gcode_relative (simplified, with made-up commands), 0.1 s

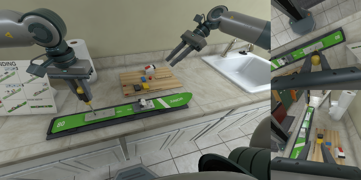R 577 -328 229, 0 66 -75, 100 -1 0, 44. L 451 123 193, 0 0 -100, 26 97 0, 29. Base. Head -14 46. Camera 133 -20 523, 67 -16 -72, -23 -97 0

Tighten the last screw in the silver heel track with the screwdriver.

T2 G91 G1 X0.3 Y0.0 Z-0.7 A0.2 B0.1 C12.6 S0.0
